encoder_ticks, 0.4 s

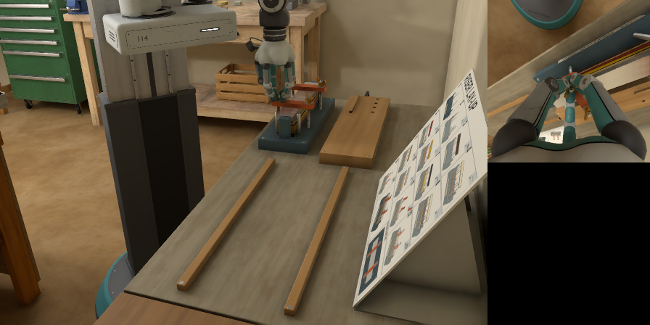R joints -49 24 137 0 19 -2, 290 261 86, 0 -1 -100, 63 78 -1, 12, tips 0 -5 147, 7 -4 146, 12 12 145, -9 18 146, -8 -3 146. Torso joints 815. Camera 1382 -328 491, -82 37 -44, 43 90 -5
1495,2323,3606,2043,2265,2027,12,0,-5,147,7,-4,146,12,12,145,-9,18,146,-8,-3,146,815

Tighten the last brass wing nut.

1493,2323,3606,2048,2263,2143,0,0,10,137,-9,7,133,-2,3,136,-4,-2,135,8,5,135,815
